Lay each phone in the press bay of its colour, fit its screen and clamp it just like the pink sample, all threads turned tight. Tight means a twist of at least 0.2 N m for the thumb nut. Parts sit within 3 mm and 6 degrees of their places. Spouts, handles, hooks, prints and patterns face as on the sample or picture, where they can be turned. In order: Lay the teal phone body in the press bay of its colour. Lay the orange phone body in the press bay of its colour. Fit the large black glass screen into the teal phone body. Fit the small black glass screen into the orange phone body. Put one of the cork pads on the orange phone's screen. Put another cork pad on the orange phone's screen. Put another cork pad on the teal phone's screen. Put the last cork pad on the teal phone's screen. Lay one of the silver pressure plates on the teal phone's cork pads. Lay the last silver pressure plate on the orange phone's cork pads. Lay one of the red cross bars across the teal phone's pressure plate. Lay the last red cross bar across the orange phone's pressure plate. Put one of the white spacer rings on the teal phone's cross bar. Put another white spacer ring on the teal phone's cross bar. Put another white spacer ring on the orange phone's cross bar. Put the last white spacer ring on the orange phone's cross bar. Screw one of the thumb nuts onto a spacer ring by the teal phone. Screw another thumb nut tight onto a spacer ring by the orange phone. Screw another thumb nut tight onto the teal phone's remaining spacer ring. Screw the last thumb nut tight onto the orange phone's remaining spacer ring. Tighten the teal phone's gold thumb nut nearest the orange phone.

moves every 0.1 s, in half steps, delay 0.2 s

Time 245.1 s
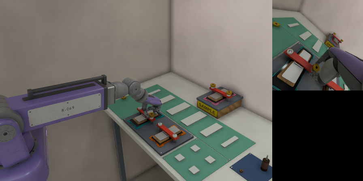C530 R508673493500600500584500555008t516526622i516566623m507532570r492529566l484531556e466619460

R520498530t500491500i499511500m500502511r500501506l500499507
R514500529t501496500m500502508l500501508
R518500524t500501499r500501503l500501504
R524498515t499503499m499501505r500501503l500501503
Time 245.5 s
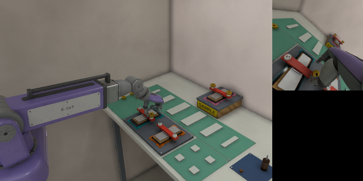C530 R510673498500600500584500555028t516512623i515576623m507533577r492529571l483530562e470619464

R528498503t498504499m499501506r499501503l500500502
R531498492t497505499r499501503l500501502
R527498480t494505499m500501503r500501503l500501502
R519498471t490504499m500501502l500501502
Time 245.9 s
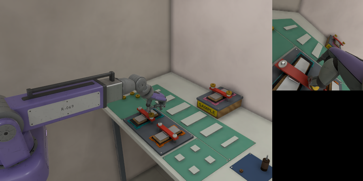C530 R515674502500600500584500554028t522513622i515578623m506535584r491531576l482531566e475620468

R506500465t488500500m500502502r500500501l500501504
R493500464t487494500m500501501
R481500472t491490501
R472500483t495488501
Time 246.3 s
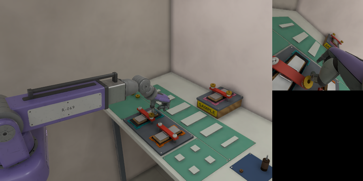C530 R518673497500600500584500554017t515525620i515578623m506536587r491531578l482532569e477619465

R471500495t500492501
R473498506t504496501
R479498516t506500501
R489498524t506502501
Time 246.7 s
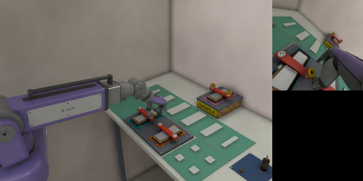C530 R513674495500600500584500555029t509513621i515578623m506536587r491531578l482532570e472620461

R502500528t507504500
R510500527
R522500519t504507499
R529498507t501507499
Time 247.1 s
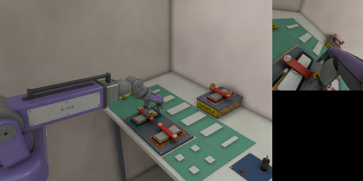C530 R511674499500600500584500555032t515510623i515578623m506536587r491531578l482532570e470620465

R532498493t499507499
R527498482t496505499
R519498475t493503499
R510500467t490499500
